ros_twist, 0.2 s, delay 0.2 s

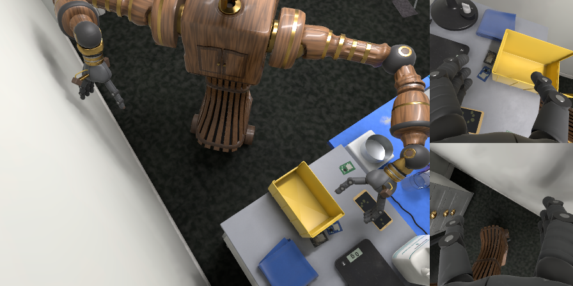R 418 -370 263, 42 2 -91, -18 -98 -11, 126, tips 0 -75 145, 23 74 147, 0 74 147, -23 74 147. L 580 544 192, 60 -44 -67, -53 -84 7, 103, tips 0 61 145, 23 -60 147, 0 -60 147, -23 -60 147. Camera 818 117 1180, -33 -7 -94, -22 98 0

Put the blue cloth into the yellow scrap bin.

right_twist: {linear: {x: -0.002, y: -0.001, z: 0.000}, angular: {x: 0.00, y: 0.00, z: 0.00}}
right_gripper: {position: 0.126}
right_thumb: {thumb_x: 0.000, thumb_y: 0.000, thumb_z: 0.000}
right_index: {index_x: 0.000, index_y: 0.000, index_z: 0.000}
right_middle: {middle_x: 0.000, middle_y: 0.000, middle_z: 0.000}
right_ring: {ring_x: 0.000, ring_y: 0.000, ring_z: 0.000}
left_twist: {linear: {x: 0.036, y: -0.052, z: 0.001}, angular: {x: 0.03, y: -0.17, z: -0.02}}
left_gripper: {position: 0.103}
left_thumb: {thumb_x: 0.000, thumb_y: 0.000, thumb_z: 0.000}
left_index: {index_x: 0.000, index_y: 0.000, index_z: 0.000}
left_middle: {middle_x: 0.000, middle_y: 0.000, middle_z: 0.000}
left_ring: {ring_x: 0.000, ring_y: 0.000, ring_z: 0.000}
